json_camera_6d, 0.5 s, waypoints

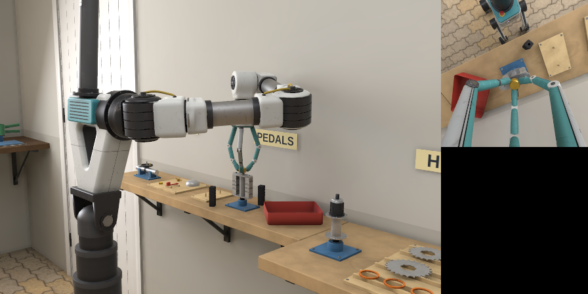R 75 73 1634, 0 99 16, 21 -16 97, 21, tips 0 -16 198, 14 8 199, -15 9 199. Camera 469, 0 -99 -16
{"arm": {"position": [0.075, 0.073, 1.634], "rotation": [-0.979, -0.036, 0.203, 0.206, -0.156, 0.966], "gripper": 0.021, "thumb": [0.000, -0.016, 0.198], "index": [0.014, 0.008, 0.199], "middle": [-0.015, 0.009, 0.199]}}

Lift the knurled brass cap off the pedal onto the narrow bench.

{"arm": {"position": [0.060, 0.070, 1.603], "rotation": [-0.893, -0.076, 0.443, 0.449, -0.141, 0.882], "gripper": 0.006, "thumb": [0.000, -0.007, 0.196], "index": [0.003, 0.001, 0.195], "middle": [-0.003, 0.002, 0.195]}}
